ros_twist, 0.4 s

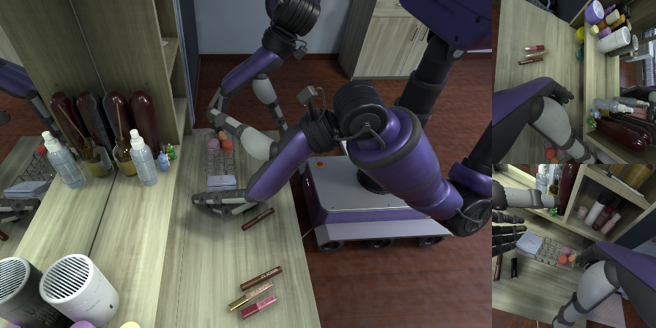R 708 265 102, -15 17 -97, 97 -15 -17, 168, tips 26 -19 216, 37 183 218, 7 183 219, -22 184 213, -49 181 180. L 822 469 187, 82 -54 -21, -18 -59 79, 168, tips 26 19 216, 37 -183 218, 7 -183 219, -22 -184 213, -49 -180 180. Camera 775 943 659, -6 -69 -72, -100 6 2

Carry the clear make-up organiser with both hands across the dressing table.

right_twist: {linear: {x: 0.042, y: -0.139, z: -0.046}, angular: {x: 0.00, y: 0.00, z: -0.03}}
right_gripper: {position: 0.168}
right_thumb: {thumb_x: 0.000, thumb_y: 0.000, thumb_z: 0.000}
right_index: {index_x: 0.000, index_y: 0.000, index_z: 0.000}
right_middle: {middle_x: 0.000, middle_y: 0.000, middle_z: 0.000}
right_ring: {ring_x: 0.000, ring_y: 0.000, ring_z: 0.000}
right_little: {little_x: 0.000, little_y: 0.000, little_z: 0.000}
left_twist: {linear: {x: 0.049, y: -0.141, z: -0.044}, angular: {x: 0.00, y: -0.02, z: -0.03}}
left_gripper: {position: 0.168}
left_thumb: {thumb_x: 0.000, thumb_y: 0.000, thumb_z: 0.000}
left_index: {index_x: 0.000, index_y: 0.000, index_z: 0.000}
left_middle: {middle_x: 0.000, middle_y: 0.000, middle_z: 0.000}
left_ring: {ring_x: 0.000, ring_y: 0.000, ring_z: 0.000}
left_little: {little_x: 0.002, little_y: 0.002, little_z: -0.001}
